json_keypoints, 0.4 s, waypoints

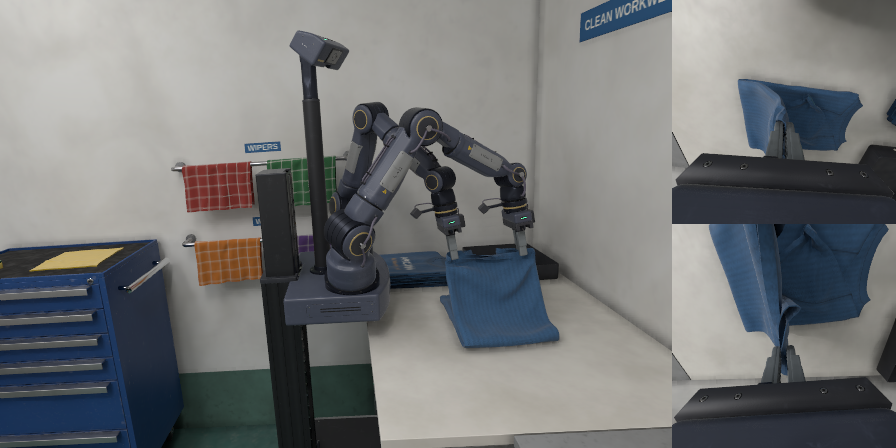R 558 -115 1023, 15 -7 -99, 1 100 -6, 8. L 362 -118 1024, 15 -7 -99, 0 100 -7, 3. Base. Camera 66 -1371 1420, -3 97 -22, 100 2 -7
{"right": {"points": [540.7, -107.4, 1141.5, 558.4, -129.2, 1024.0, 558.6, -101.3, 1022.2]}, "left": {"points": [343.7, -109.9, 1141.9, 361.7, -106.3, 1022.8, 361.6, -129.5, 1024.3]}, "base": [0.0, 0.0, 0.000]}

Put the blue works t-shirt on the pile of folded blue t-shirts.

{"right": {"points": [549.2, 50.5, 1049.4, 572.9, -7.3, 946.0, 572.7, 18.5, 935.3]}, "left": {"points": [352.7, 44.4, 1048.7, 376.1, 9.3, 935.9, 376.3, -10.6, 944.1]}, "base": [0.0, 0.2, 0.000]}
